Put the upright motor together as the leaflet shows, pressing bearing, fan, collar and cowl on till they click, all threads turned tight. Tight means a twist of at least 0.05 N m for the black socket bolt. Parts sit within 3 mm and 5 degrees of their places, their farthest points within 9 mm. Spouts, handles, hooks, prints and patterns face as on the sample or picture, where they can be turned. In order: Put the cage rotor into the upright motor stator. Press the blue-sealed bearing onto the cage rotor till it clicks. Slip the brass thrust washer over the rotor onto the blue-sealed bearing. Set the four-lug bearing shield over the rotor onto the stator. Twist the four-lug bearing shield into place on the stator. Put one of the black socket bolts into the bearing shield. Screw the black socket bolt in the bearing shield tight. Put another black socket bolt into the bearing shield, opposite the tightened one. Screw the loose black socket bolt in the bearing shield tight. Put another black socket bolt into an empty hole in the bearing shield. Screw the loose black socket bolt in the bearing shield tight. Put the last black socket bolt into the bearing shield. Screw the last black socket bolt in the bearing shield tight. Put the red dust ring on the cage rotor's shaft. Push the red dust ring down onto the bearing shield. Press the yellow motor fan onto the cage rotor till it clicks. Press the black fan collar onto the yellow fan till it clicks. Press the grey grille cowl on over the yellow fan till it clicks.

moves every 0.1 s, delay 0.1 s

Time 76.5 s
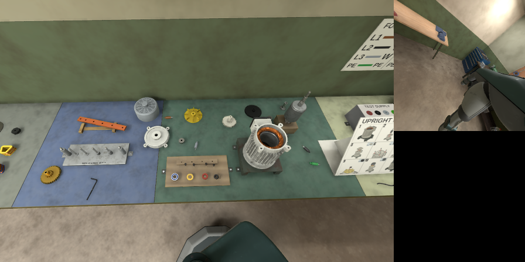C558 R675548117500600500580500440072t515488623i515605624m506544579e589540178 E558558

hold
R499501505t500510501i500485501
R497503514500499500500t500512501i500483498
R495505526500497500500t500513500i500485495
R492508539500495500500t500510496i501486483
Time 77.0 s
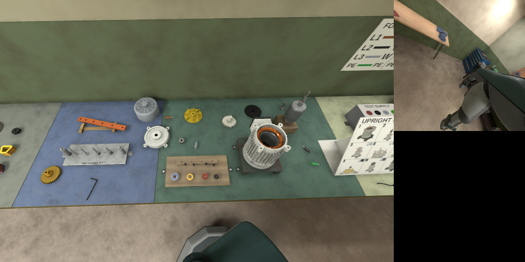C558 R674549121500600500581500441053t515498624i515589623m506544575e586538181 E558558

R491510547500494500500t500511490i501489486
R490511552500493500500t500512484i501490490
R490512553500492500500t501510486i501492497
R491512554500491500500t501511491i501495499
R491512554501491500500t499502499i500498499
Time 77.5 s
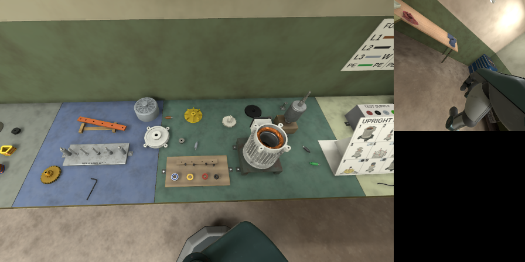C558 R669555146500600499588499452027t516516608i517572608m506544575e569527197 E558558

R491512554501491501500t500509498i501490497m500500497
R491512555501490501500t500503499i500499500m500499500
R491512555500489500500t501503499i500501501m500500501
R491512555500489500500i500502501m500500501
R491512555501489500500t501507498i501493497m500500498
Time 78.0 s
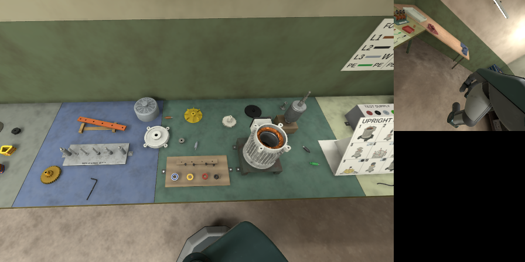C558 R664562174500600499595499469018t516523606i517569607m506544574e553524207 E558558

R491512556501488501500t500501500i499501500m501500500
R491512556501487500500i499503501m500500501
R491511556501487500500
R491511556501487500500
R491512557501486501500
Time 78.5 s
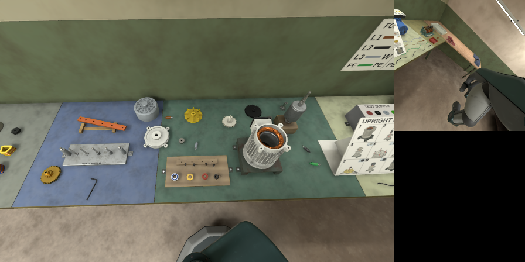C558 R658568202500600499600499491017t517525606i517569607m506544574e542524209 E558558

R490512557501486501500
R490512557501485500500
R490512557501485500500
R491512557501485500500
R491512557501486500500
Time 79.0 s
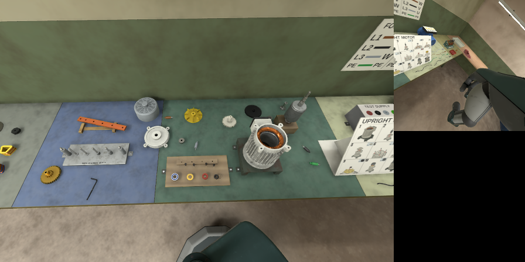C558 R653575230500600499598500517017t517524606i517570607m506544574e538525207 E558558

R490512557501486500500
R489512558501486500500
R489512558501486501500
R489512557500486501500
R489513557500486500500
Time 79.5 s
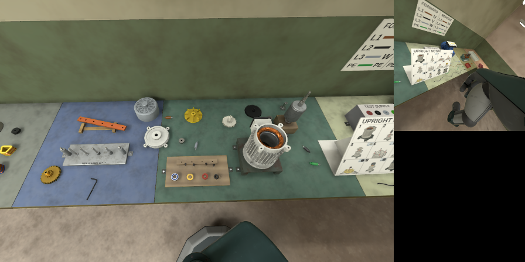C558 R648581258500600500591500542017t517524606i517570607m506544574e542524206 E558558

R489513557501487500500
R489513557501488500500
R489513557501488500500
R489513557501489500500
R489513557501489500500
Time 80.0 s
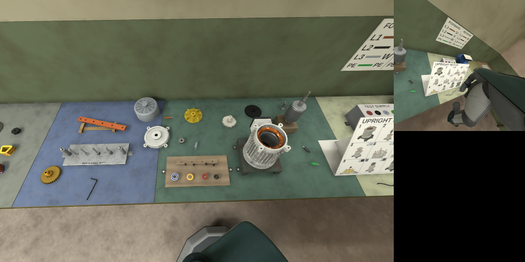C558 R642588286500600499578500562017t517524606i517570607m506544574e552524211 E558558

R489513556501490500500
R489513556501490500500
R489514556501491500500
R489515556501491500500
R489515555501492500500
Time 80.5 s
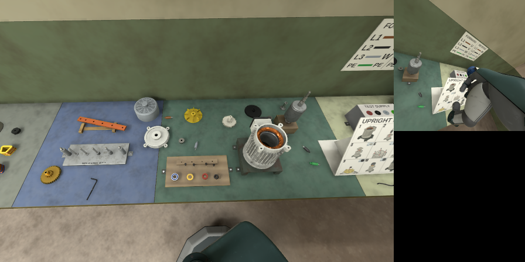C558 R637595315500600500566500575017t517524606i517570607m506544574e562526224 E558558

R489516555501492500500
R489517555500492500500
R489517554500493500500
R489518553501494500500
R490520552501494500500
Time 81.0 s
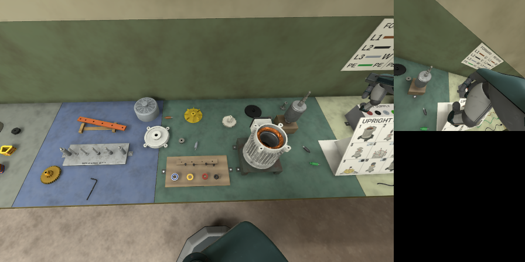C558 R631604342500600499554501584017t517524606i517570607m506544574e571534242 E558558

R490522552501494500500
R490524552501494500500
R491527549501495500500
R492532546501496500500
R493528536501497500500
